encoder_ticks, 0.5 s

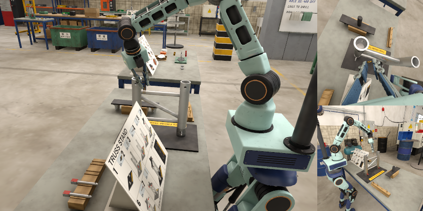R joints 34 28 31 96 -42 74 70, 476 -212 315, -17 -42 -89, -82 -45 37, 19. Torso joints 391. Base. Camera 322 783 671, 7 -90 -42, -99 -10 4
2436,2369,2399,3139,1573,2885,2846,19,391,0,0,2048

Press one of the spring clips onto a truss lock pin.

2351,2592,2335,2985,1574,2905,3076,0,391,0,0,2048
